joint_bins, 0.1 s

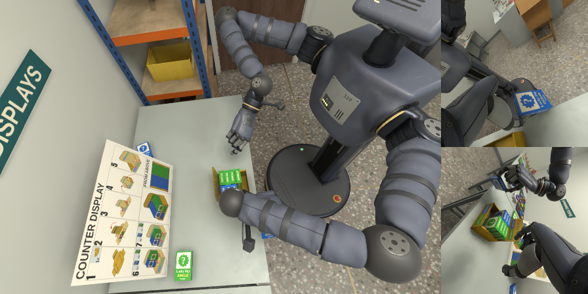R joints 105 43 -103 135 44 -60 35, 469 -60 167, 53 -17 -83, 43 90 9, 44, tips 15 7 124, 15 87 125, 6 44 74, -10 40 66, -21 39 59. L joints 103 32 -112 85 125 -106 -145, 467 207 108, 0 -3 -100, 97 -24 0, 35, tips 15 -12 124, 15 -79 125, 6 -45 63, -10 -43 56, -22 -41 51. Torso joints 616. Base. Camera 595 310 829, -10 -49 -87, -92 37 -11

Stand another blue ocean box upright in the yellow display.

128 128 128 128 128 128 128 115 128 128 128 128 128 128 128 128 128 128 128 128 128 128 128 127 134 132 131 135 134 135 51 128 128 128 128 128 128 128 128 128 128 128 128 128 128 128 128 128 128 128
